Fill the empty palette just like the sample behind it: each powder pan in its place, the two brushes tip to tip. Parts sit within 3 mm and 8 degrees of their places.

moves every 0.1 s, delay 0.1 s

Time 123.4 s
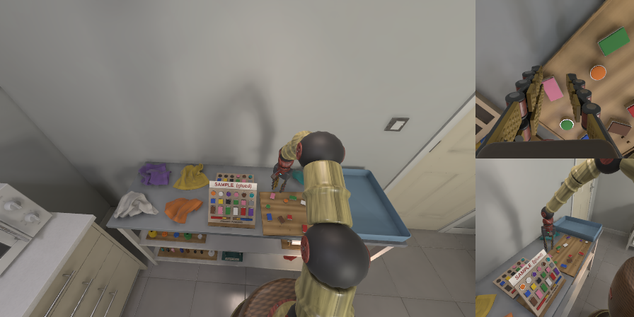C544 R567717406499600501571501430031e557575330

R547498471499502499500
R547498471
R547498471500501499500
R547498471500501499500
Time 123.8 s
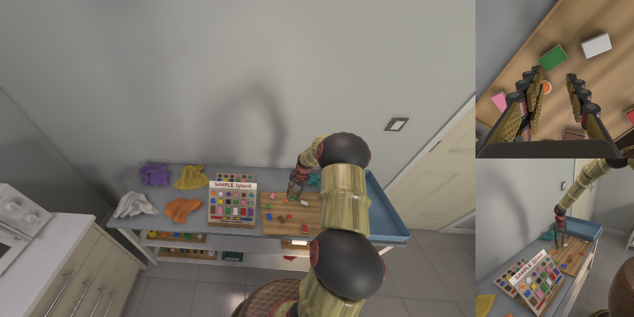C544 R587717395499600501570501428031e567572324

R547500471499502499500
R547500471
R547500471500501499500
R546500470500501499500
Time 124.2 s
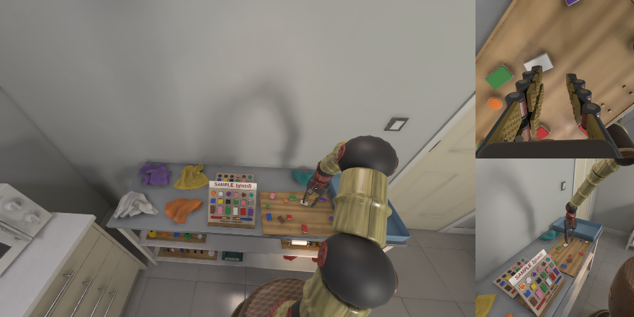C544 R607718383499600500568501427031e577571318

R546501470500502499500
R544501473
R540502476
R531503481499501499500
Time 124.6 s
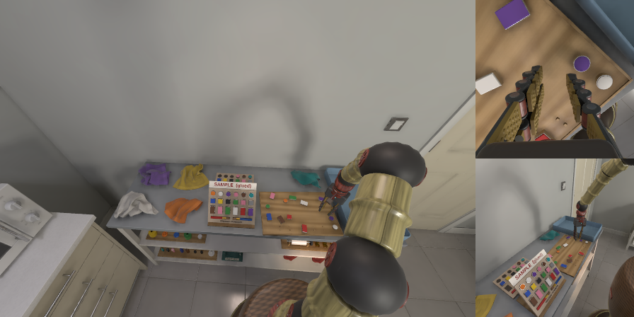C544 R625719372499600501567501426031e586572313

R521503486
R510501492
hold
R499498499
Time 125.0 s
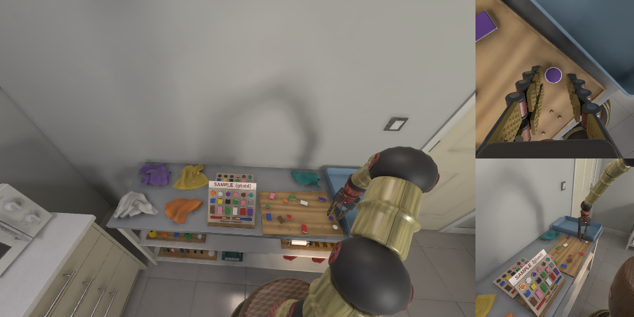C544 R631720368500600500566500425031e589573312

hold
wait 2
R499498499
R498498499
hold
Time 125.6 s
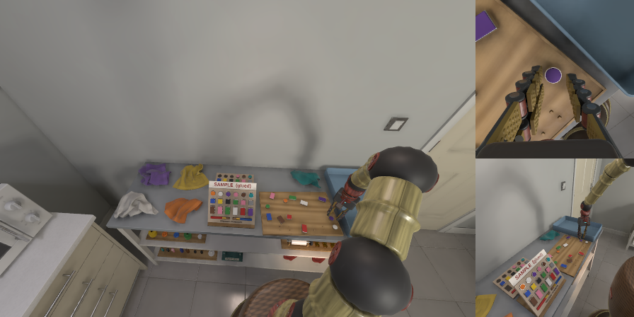C544 R631720368500600500566500425031e589573312

hold
hold
R499503499500500500503
R498508499
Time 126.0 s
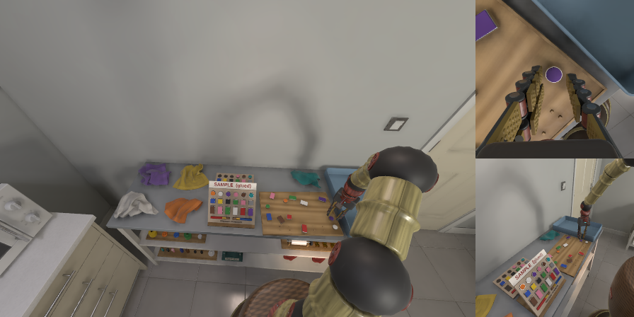C544 R631721369500600500566500425031e589573312

R498511499
R499510499
R500510499
R500508499
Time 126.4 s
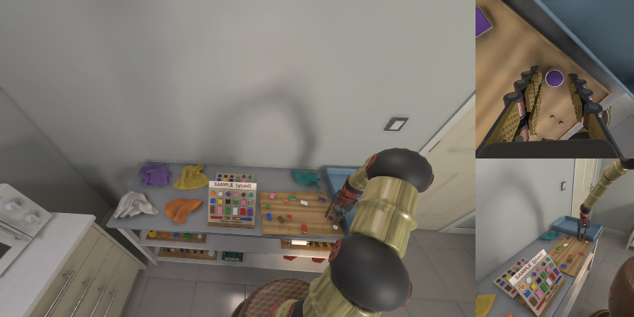C544 R631726368500600500566500425034e590575314

R499504499
hold
hold
hold
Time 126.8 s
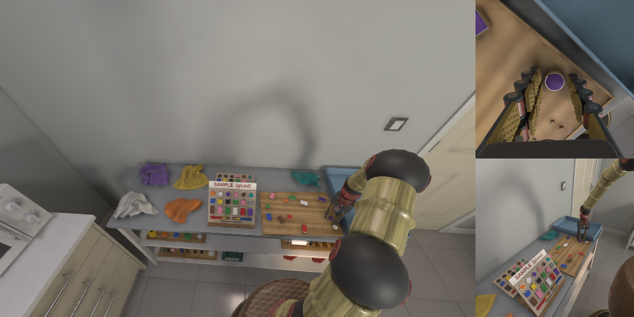C544 R631728369500600500566500425034e591577315

R500499498501500500486
hold
R499498499
hold
hold
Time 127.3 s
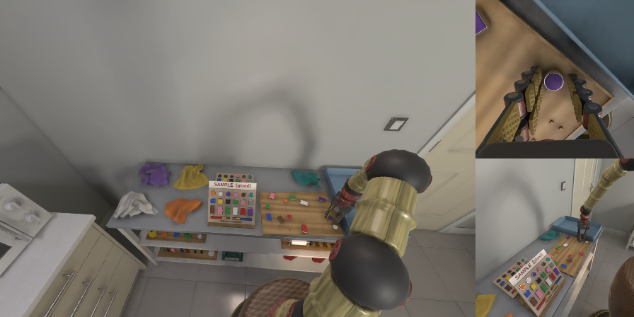C544 R630728368500600500566500425029e591577315

Re500507500
R500496499
R500487499500500500495
R497478499
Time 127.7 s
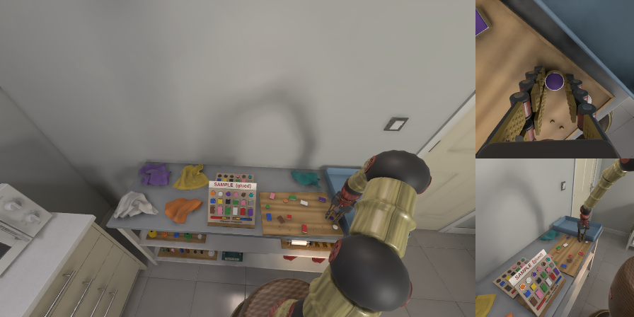C544 R631727368500600500566500425024e590576314

R487480505
R475487512
R463493520499499500500
R456494524
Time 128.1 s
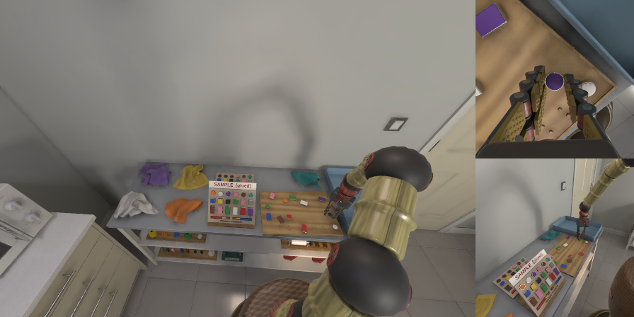C544 R624721372500600500566500425024e584572315

R452495525500498500500
R452494525
R452495524501499501500
R452495525501499501500
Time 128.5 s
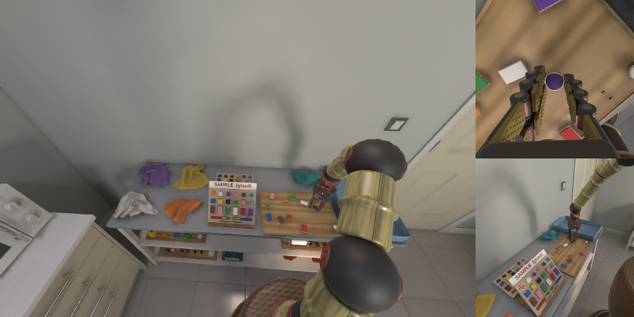C544 R604719383501600499568499427024e574572319

R452497525
R452497526501499501500
R452498525500498501500
R452497525
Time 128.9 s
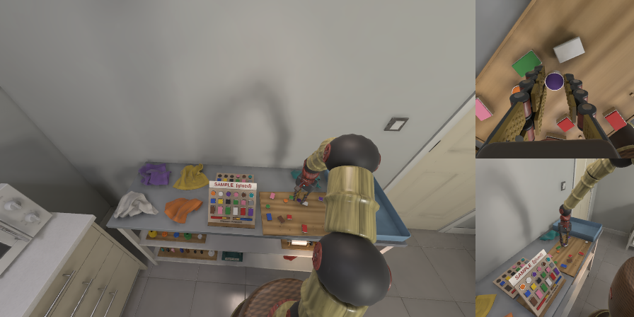C544 R585718394501600500569499428024e564573325

R452497525501499501500
R452498525501499501500
R452498525501498501500
R452499525
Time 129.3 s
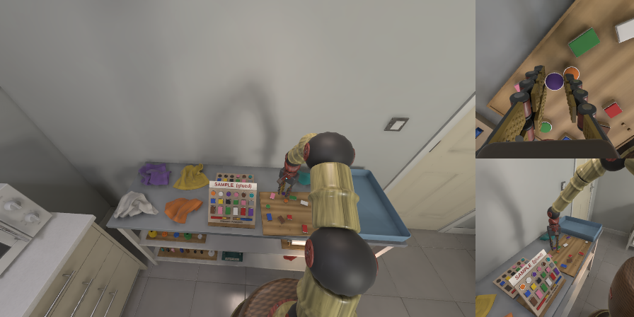C544 R565718405500600500570499429024e554576331

R452498525501499500500
R452499525500499500500
R453499525
R453499526501498501500
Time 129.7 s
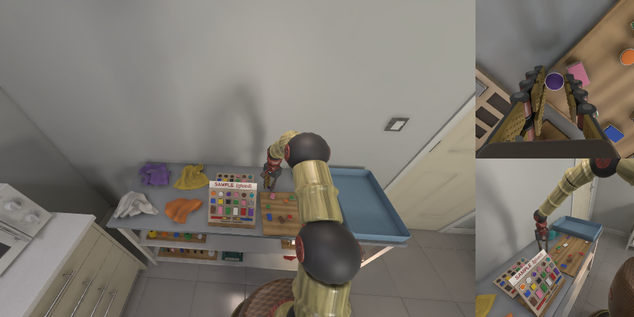C544 R545718416501600499572499430024e543582336

R453500525
R453500525
R453501525501499501500
R452500525501498501500
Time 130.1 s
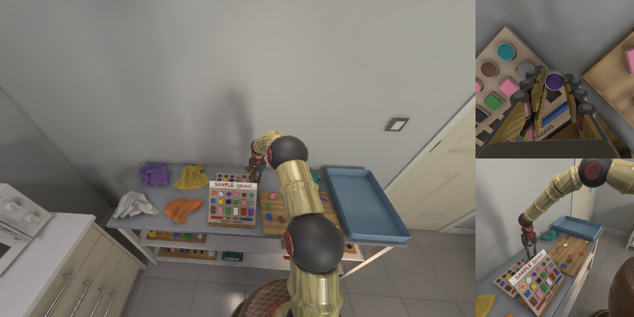C544 R528719425501600500573499431024e536587341

R453501525
R454502525501499500500
R456503523
R460503521501499501500
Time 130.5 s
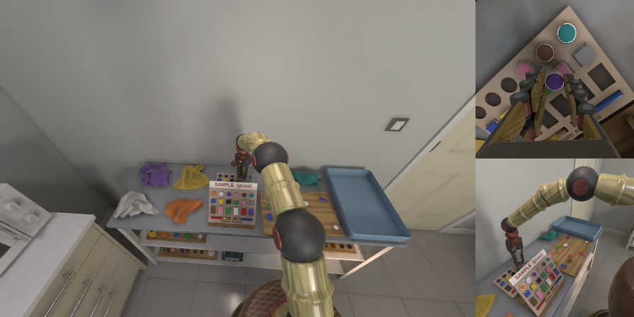C544 R508720436501600500574499433024e526598346

R470503516501499501500
R480502511
R490501505
hold
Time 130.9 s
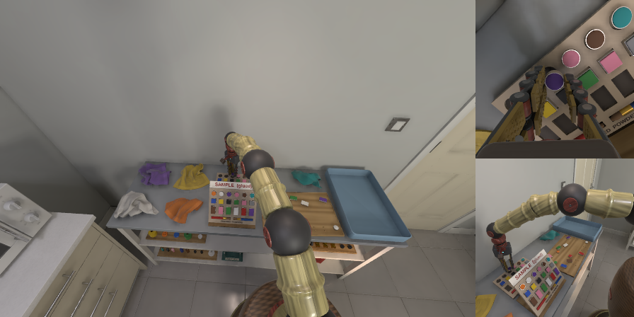C544 R494722444501600500575499434024e519609350

hold
hold
hold
hold
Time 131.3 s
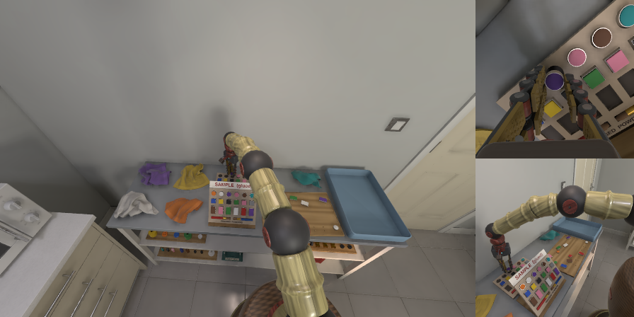C544 R493722444500600500575500434024e518609351

R502498499
R503498499
hold
hold
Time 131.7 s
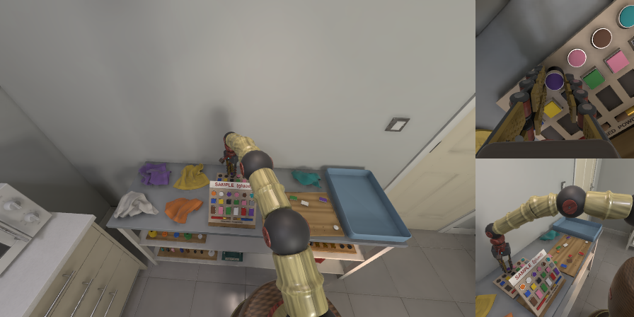C544 R494722444500600500575500434024e519609351

hold
R501504499
R500510499
R501512499
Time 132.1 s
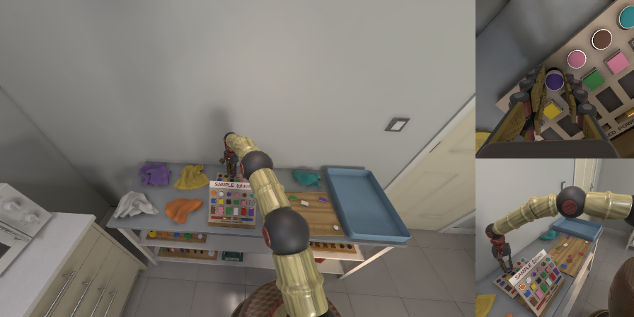C544 R494725444500600500575500434024e518611351

R501508499
hold
hold
hold
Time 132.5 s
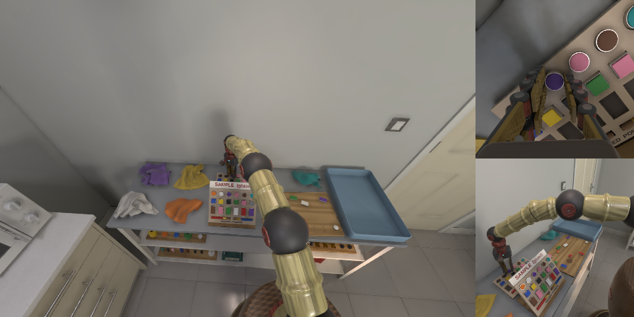C544 R494727444500600500575500434024e518613351

R501499499
R501499499500499500510
R501499499500499500507
hold
hold
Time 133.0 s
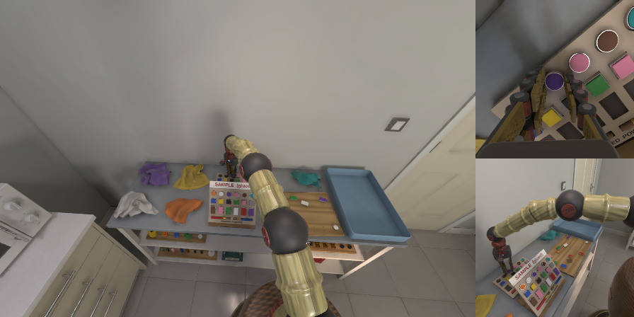C544 R494727445500600500576500434024e518613352

hold
hold
hold
hold
R501488499
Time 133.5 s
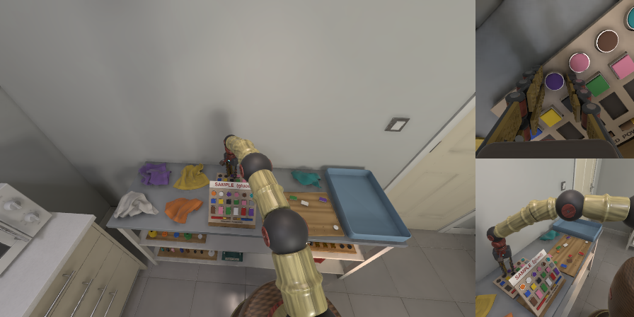C544 R494727445500600500576500434031e518613352

R503478498
R513477492500501500500
R526485483
R538492475
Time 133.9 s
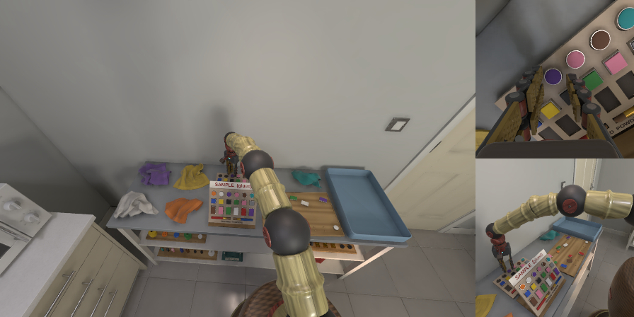C544 R497721442501600500575500434031e522604349

R545492472500501501500
R548493469500502500500
R548494469
R548495468499501500500
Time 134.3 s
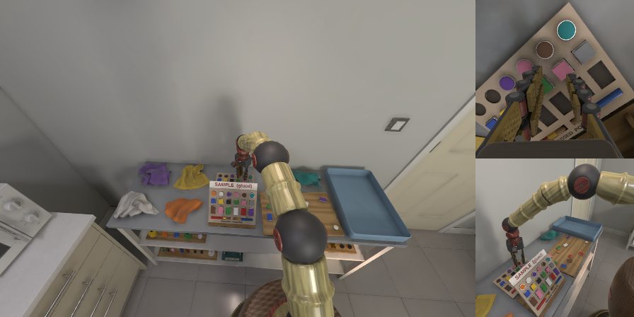C544 R515719431500600501574501433031e531590342

R549496469499501500500
R549496469499502499500
R548496468
R548496468
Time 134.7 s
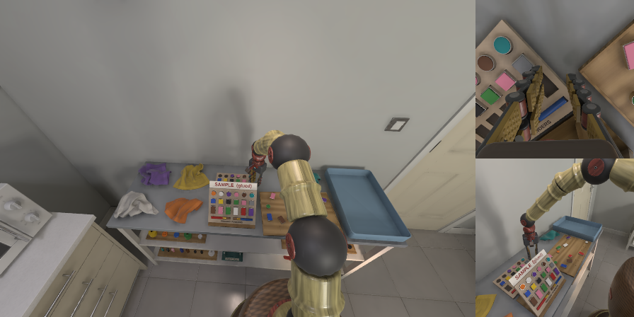C544 R535718418500600501572501431031e541580335

R548497469500501500500
R548498469499502500500
R548497469
R547497469499501499500
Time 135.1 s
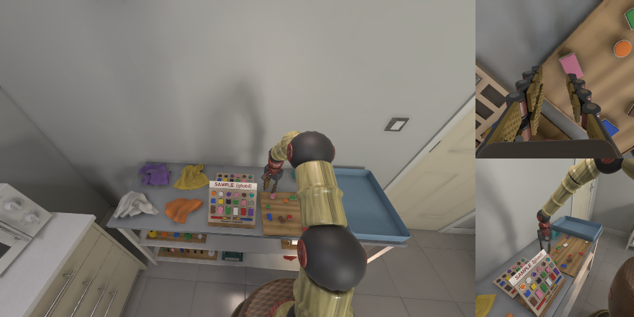C544 R555717405499600500571501430031e552574329

R547498468500501499500
R547499468500501499500
R548498468499501499500
R548498469499502499500
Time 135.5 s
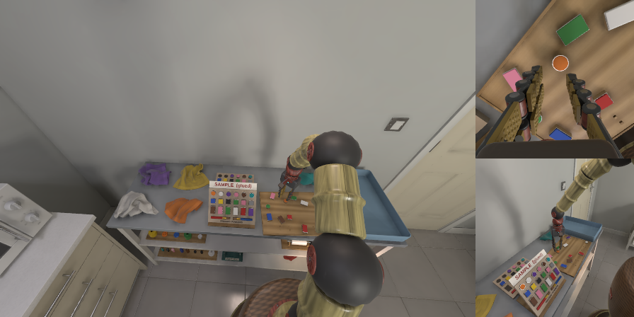C544 R575717393499600501570501429031e562570322

R547499469
R547499468
R547499469500501499500
R547500468500502499500
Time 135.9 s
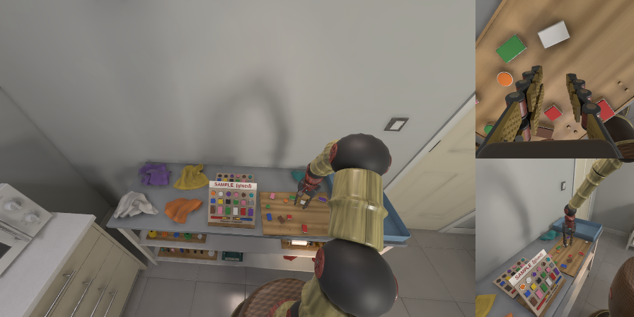C544 R592717381499600500569501428031e569568317

R547500469
R547501468499501499500
R546501469499501499500
R544502470499501499500
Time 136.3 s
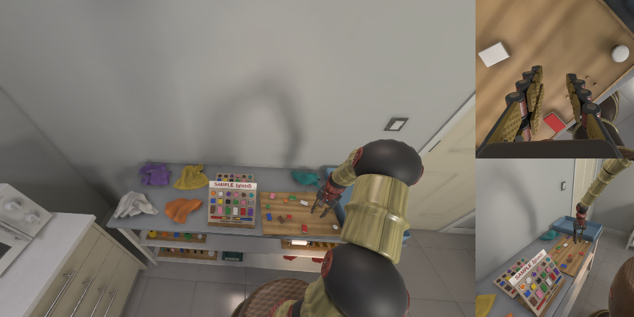C544 R614718367499600501567501426031e582567310

R540502473500501499500
R531503479500501499500
R522502485
R511501492
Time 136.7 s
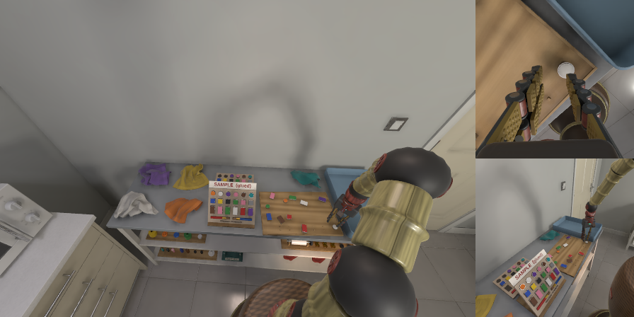C544 R629720357499600501566501425031e589569306

hold
hold
Re499506501
hold
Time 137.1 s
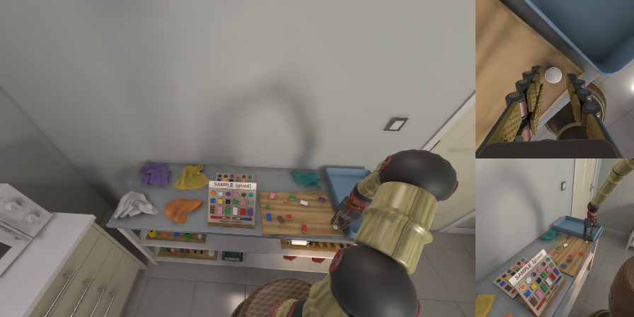C544 R631720356500600500566500425031e589569306

hold
hold
hold
R498498499
R497498499
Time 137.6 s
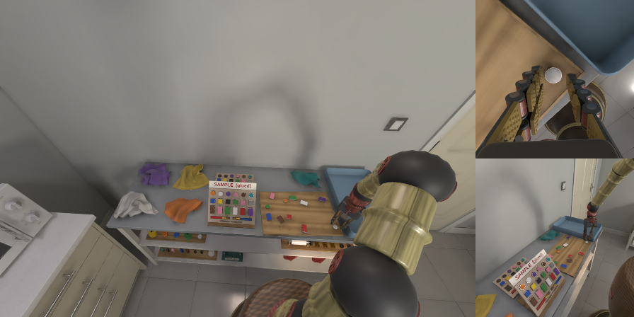C544 R631720356500600500566500425031e589569305

hold
hold
hold
R500503499500501500503
R499508499
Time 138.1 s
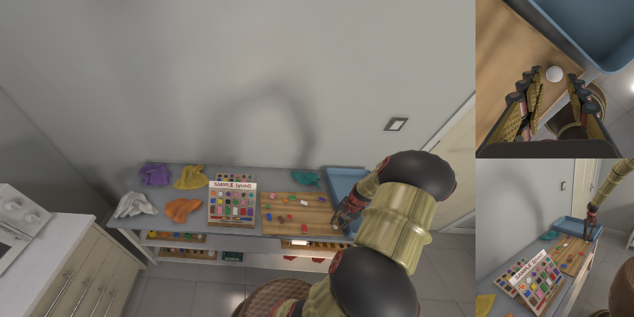C544 R631720356500600500566500425031e589570306

R499511498
R499511499
R499510499
R499508499
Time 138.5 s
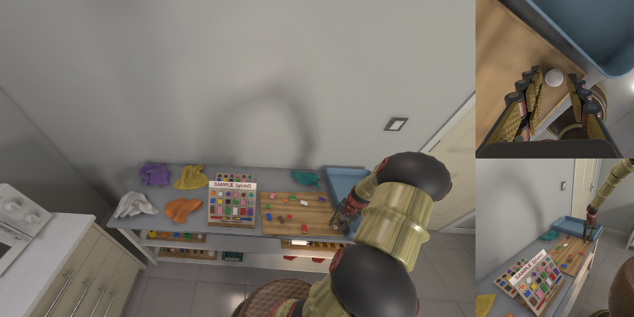C544 R631725356500600500566500425034e590572307

R500504499
hold
hold
hold
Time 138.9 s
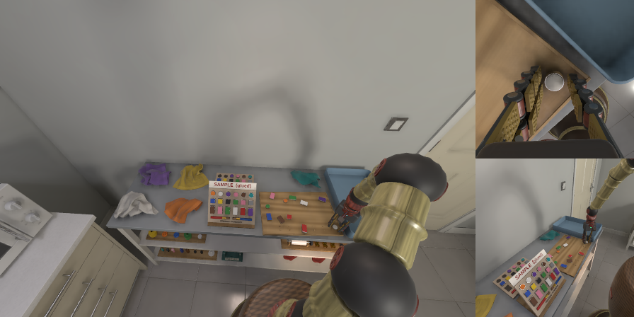C544 R631728356500600500566500425034e591574308

R499498499500500500486
hold
hold
hold
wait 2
